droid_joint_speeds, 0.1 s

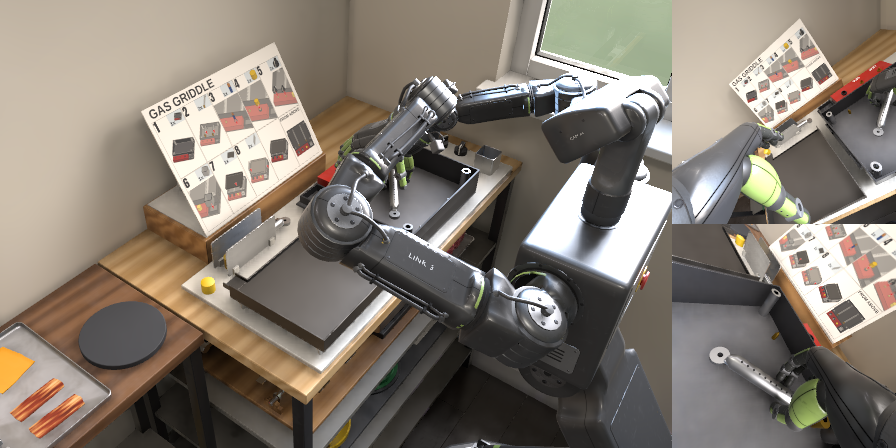R joints 95 60 -108 93 91 -40 0, 546 -281 931, -1 -2 -100, 84 55 -2, 30, tips 15 24 124, 24 69 125, 6 69 125, -10 40 66, -21 39 60. L joints 115 22 -79 109 82 -100 85, 427 17 1186, 0 0 -100, -100 0 0, 96, tips 15 12 123, 21 -106 124, 4 -106 125, -13 -107 122, -28 -104 102. Torso joints 429. Base. Camera -95 925 1929, 43 -64 -64, -82 -57 2

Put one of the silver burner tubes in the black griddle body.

[0.00, 0.00, 0.00, 0.00, 0.00, 0.00, 0.00, 0.79, 0.000, 0.000, 0.000, 0.000, 0.000, 0.000, 0.000, 0.000, 0.000, 0.000, 0.000, 0.000, 0.000, 0.000, 0.000, 0.00, 0.00, 0.00, 0.00, 0.00, 0.00, 0.00, 0.00, 0.000, 0.000, 0.000, 0.000, 0.000, 0.000, 0.000, 0.000, 0.000, 0.000, 0.000, 0.000, 0.000, 0.000, 0.000, 0.000, 0.000, 0.000, 0.00]
